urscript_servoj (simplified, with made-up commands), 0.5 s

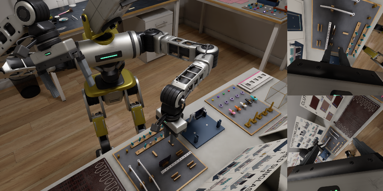R joints 123 41 -72 95 -75 103 -93, 431 -152 433, 40 18 -90, -36 -87 -34, 110. L joints 95 31 -91 87 95 -92 -17, 489 126 147, -1 0 -100, -96 -28 1, 24. Torso joints 345. Base. Camera 935 -95 799, -72 21 -66, 32 94 -5
right: servoj([2.1411, 0.7121, -1.2620, 1.6602, -1.3086, 1.8044, -1.6266])
right: rq_move(0)
left: servoj([1.6656, 0.5330, -1.5849, 1.5197, 1.6580, -1.6085, -0.2962])
left: rq_move(199)
set_torso([0.345])
set_base([0.000, 0.000, 0.0000])

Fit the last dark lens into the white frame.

right: servoj([2.1500, 0.7036, -1.2597, 1.6418, -1.3048, 1.8134, -1.6327])
left: servoj([1.6249, 0.4173, -1.6522, 1.3879, 1.6306, -1.5163, -0.3174])
set_torso([0.339])
set_base([0.000, 0.000, 0.0001])
